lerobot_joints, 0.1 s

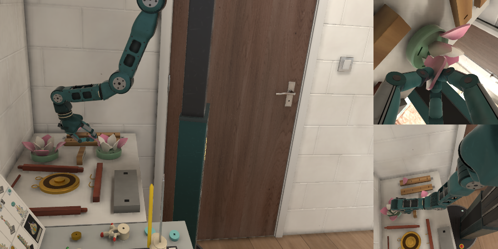R joints -5 13 67 -6 -89 148, 337 -48 104, -61 -47 -64, -51 -39 77, 0, tips 0 -12 152, 5 3 151, -5 3 151. Torso joints 835. Base. Camera -198 1366 699, 8 -94 -33, -99 -11 7
{"j1.pos": -5.1, "j2.pos": 13.1, "j3.pos": 67.1, "j4.pos": -5.5, "j5.pos": -88.8, "j6.pos": 148.4, "grip.pos": 0, "thumb_x.pos": 0.0, "thumb_y.pos": -12.1, "thumb_z.pos": 152.1, "index_x.pos": 5.2, "index_y.pos": 3.0, "index_z.pos": 151.3, "middle_x.pos": -4.9, "middle_y.pos": 2.9, "middle_z.pos": 150.8, "t1.pos": 834.7, "forward.pos": 0.0, "left.pos": 0.0, "turn_left.pos": 0.0}

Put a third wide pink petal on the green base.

{"j1.pos": -4.9, "j2.pos": 13.6, "j3.pos": 63.0, "j4.pos": -5.4, "j5.pos": -85.2, "j6.pos": 148.2, "grip.pos": 30, "thumb_x.pos": 0.0, "thumb_y.pos": 20.4, "thumb_z.pos": 128.6, "index_x.pos": -30.4, "index_y.pos": -17.8, "index_z.pos": 113.7, "middle_x.pos": 29.7, "middle_y.pos": -16.9, "middle_z.pos": 114.3, "t1.pos": 834.7, "forward.pos": 0.0, "left.pos": 0.0, "turn_left.pos": 0.0}
